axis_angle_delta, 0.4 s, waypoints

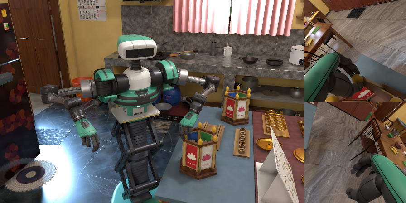R 397 -400 331, 0 0 -100, 96 26 0, 34, tips 15 22 124, 24 71 125, 6 71 125, -10 40 66, -21 39 60. L 397 119 245, 0 0 -100, -32 95 0, 18, tips 16 -32 125, 21 -65 126, 4 -64 127, -10 -40 67, -21 -39 60. Base. Camera 1491 -624 1031, -82 41 -40, 45 89 -2

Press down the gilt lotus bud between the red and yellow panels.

right position: 0.0 0.0 0.0; gripper: 3.5; thumb: 0.0 0.0 0.0; index: 0.0 0.0 0.0; ring: 0.0 0.0 0.0; little: 0.1 0.0 -0.1
left position: 0.0 0.0 0.0; gripper: 2.2; thumb: 0.0 0.2 0.0; index: 0.0 -0.3 0.0; middle: 0.0 -0.3 0.0; ring: 0.0 0.0 0.0; little: 0.0 0.1 -0.1
base: 0.0 0.0 0.0
